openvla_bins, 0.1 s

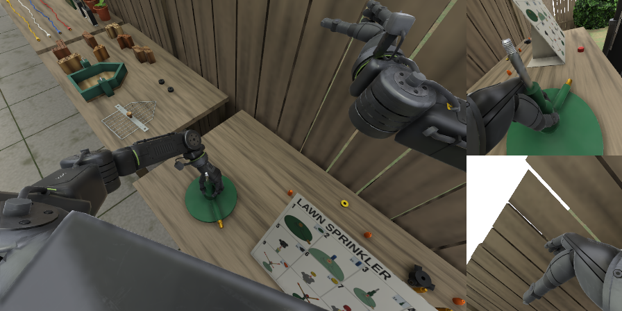R 202 -242 365, -46 -74 48, 89 -41 22, 81, tips 13 -10 103, 18 89 104, 3 90 105, -11 90 102, -24 88 86. L -85 131 760, -15 83 53, -96 -25 12, 24, tips 20 -21 104, 20 -55 105, 5 -60 105, -9 -36 47, -18 -35 43. Base. Camera 769, 0 -56 -83

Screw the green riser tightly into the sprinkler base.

128 128 128 128 128 128 255 128 128 128 128 128 128 128 128 128 128 128 128 128 128 128 128 128 128 128 128 128 27 128 128 128 128 128 128 128 128 128 128 128 128 128 128 128 128 128 128
